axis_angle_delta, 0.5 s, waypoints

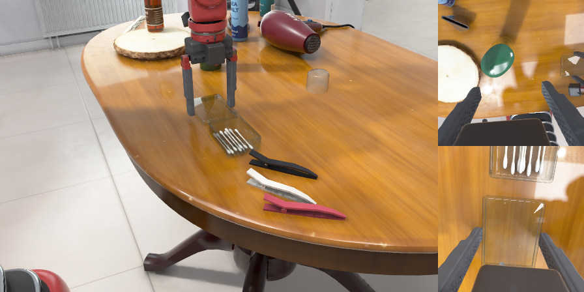R 624 -112 24, 0 0 -100, -100 0 0, 74. L 683 107 297, 0 0 -100, 0 -100 0, 80. Camera 342 -860 422, 31 79 -53, 92 -38 -3

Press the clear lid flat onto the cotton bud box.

right position: -0.3 -7.8 4.0; rotation: -0.57 -0.38 0.73 0.7; gripper: 6.2
left position: 0.0 0.0 0.0; rotation: -0.23 -0.97 -0.06 0.1
